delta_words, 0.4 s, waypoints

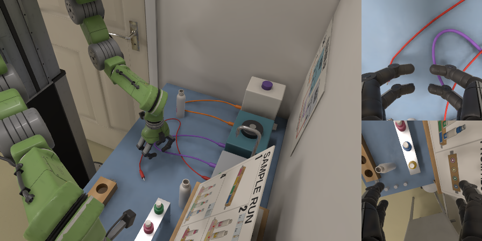R -116 590 157, 6 100 1, 80 -4 -60, 126, tips 18 -74 147, 18 74 147, -18 74 147, -18 -74 147. L -62 813 640, 1 100 2, 81 -2 59, 23, tips 19 19 130, 18 -19 131, -18 -19 130, -18 19 130. Base. Camera 867, 2 71 70, 100 -3 0

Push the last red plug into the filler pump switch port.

R right 0 tipaway 0i500500500m500500500r500500500 L left 56 down 17 near 44 tipnear 1 cw 11 tipleft 1 close 1t500500500i500500500m500500500r500500500 B500500500
